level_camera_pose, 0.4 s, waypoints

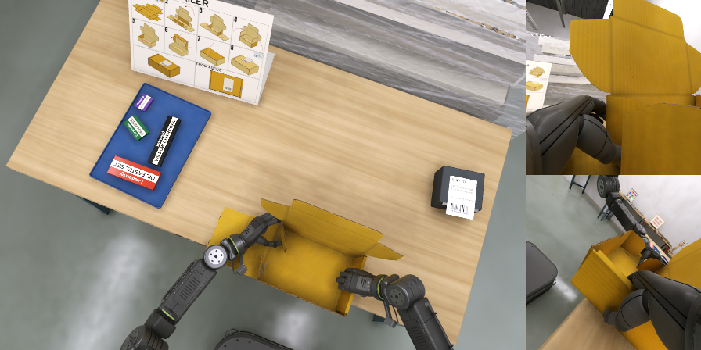R 258 1339 62, 0 100 0, -96 0 29, 18, tips 13 31 103, 18 62 105, 4 61 104, -11 60 102, -23 64 92. L 65 1342 219, 85 53 3, -29 51 -81, 58, tips 20 -9 104, 18 -79 105, 3 -81 105, -11 -81 102, -23 -82 89. Base. Camera 2165, 1 96 28, 100 -1 0
R564835266500600500404500529018t500500500i500500500m500500500r500500500l500500500 L516836305585553503471551419058t500500500i500500500m500500500r500500500l500500500 B500500500

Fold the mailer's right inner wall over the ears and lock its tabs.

R565835265500600500404500529001t500504499i499494499m500497499l500497500 L517837305585553504471552420069t484511499i500501500
